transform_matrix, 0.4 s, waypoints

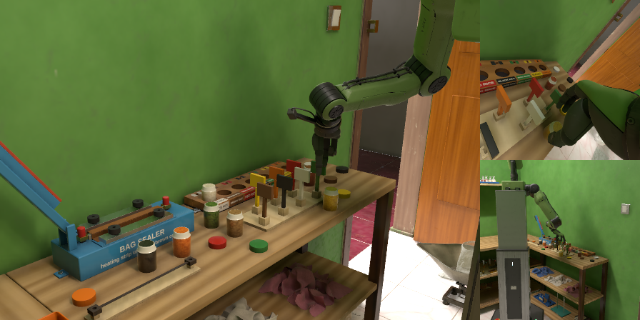R 210 -412 928, 0 -2 -100, -45 -89 2, 50, tips 15 14 125, 23 79 125, 6 79 125, -10 41 66. Base. Camera 659 704 1320, -19 -93 -30, -98 20 1
matrix: 0.892 -0.452 -0.004 0.210 -0.452 -0.892 -0.024 -0.412 0.007 0.023 -1.000 0.928; gripper: 0.050; thumb: 0.015 0.014 0.125; index: 0.023 0.079 0.125; middle: 0.006 0.079 0.125; ring: -0.010 0.041 0.066
base: 0.000 0.000 0.000

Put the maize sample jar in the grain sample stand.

matrix: 0.892 -0.452 0.000 0.172 -0.452 -0.892 -0.003 -0.417 0.001 0.002 -1.000 0.889; gripper: 0.051; index: 0.024 0.080 0.126; ring: -0.010 0.041 0.065
